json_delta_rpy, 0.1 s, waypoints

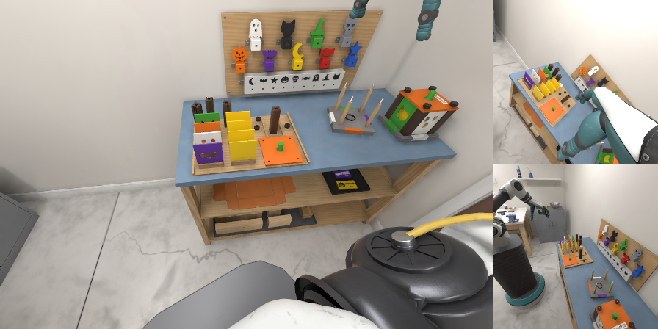R 290 -412 550, 1 -1 -100, 100 0 1, 96, tips 15 -12 123, 23 106 124, 6 106 125, -10 40 66, -21 39 60. Base. Head -29 49. Camera 67 -36 643, 56 -32 -77, -48 -88 2

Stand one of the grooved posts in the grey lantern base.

{"arm": {"position": {"x": 6.2, "y": -4.6, "z": -3.2}, "rotation": {"roll": 0.5, "pitch": 0.4, "yaw": 0.0}, "thumb": {"thumb_x": -0.1, "thumb_y": 0.3, "thumb_z": 0.1}, "index": {"index_x": -0.6, "index_y": 0.1, "index_z": 0.0}, "middle": {"middle_x": -0.7, "middle_y": 0.0, "middle_z": 0.0}, "ring": {"ring_x": 0.0, "ring_y": 0.2, "ring_z": -0.1}, "little": {"little_x": 0.2, "little_y": 0.0, "little_z": 0.0}}, "base": {"forward": 55.6, "left": -44.7, "turn_left": -0.1}, "head": {"pan": -0.1, "tilt": -0.2}}
